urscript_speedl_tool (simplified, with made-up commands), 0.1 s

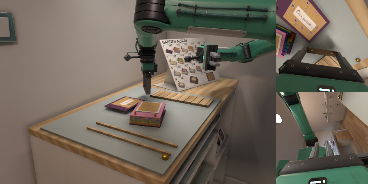R 314 131 865, -4 0 -100, 0 100 0, 22. L 40 272 961, -1 100 0, -7 0 100, 104. Base. Camera 335, 0 29 96, 100 0 0

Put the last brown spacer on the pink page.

right: speedl(in_tool([0.000, 0.000, 0.000, 0.00, 0.00, 0.00]), a=5)
right: rq_move(205)
left: speedl(in_tool([0.023, -0.126, -0.053, -0.01, 0.00, -0.70]), a=5)
left: rq_move(27)
set_base([0.000, 0.000, 0.00])
